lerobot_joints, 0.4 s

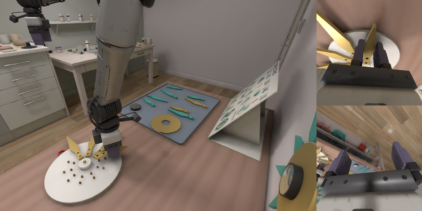R joints 72 22 -93 83 -106 78 -117, 553 -80 319, 0 0 -100, 0 -100 0, 94. L joints 38 63 -111 86 47 -26 -112, 245 462 44, 0 0 -100, -22 98 0, 24. Torso joints 702. Base. Camera 188 863 451, -21 -83 -52, -97 23 2
{"right_j1.pos": 72.0, "right_j2.pos": 22.3, "right_j3.pos": -93.4, "right_j4.pos": 82.8, "right_j5.pos": -105.5, "right_j6.pos": 78.0, "right_j7.pos": -117.4, "right_grip.pos": 100, "left_j1.pos": 38.1, "left_j2.pos": 62.7, "left_j3.pos": -110.6, "left_j4.pos": 86.2, "left_j5.pos": 47.3, "left_j6.pos": -26.5, "left_j7.pos": -111.5, "left_grip.pos": 26, "t1.pos": 701.9, "forward.pos": 0.0, "left.pos": 0.0, "turn_left.pos": 0.0}

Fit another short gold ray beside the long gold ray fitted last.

{"right_j1.pos": 72.0, "right_j2.pos": 22.3, "right_j3.pos": -93.4, "right_j4.pos": 82.8, "right_j5.pos": -105.5, "right_j6.pos": 78.0, "right_j7.pos": -117.4, "right_grip.pos": 100, "left_j1.pos": 38.3, "left_j2.pos": 62.3, "left_j3.pos": -111.1, "left_j4.pos": 85.2, "left_j5.pos": 48.1, "left_j6.pos": -25.8, "left_j7.pos": -113.1, "left_grip.pos": 1, "t1.pos": 701.9, "forward.pos": -0.1, "left.pos": -0.1, "turn_left.pos": 0.0}
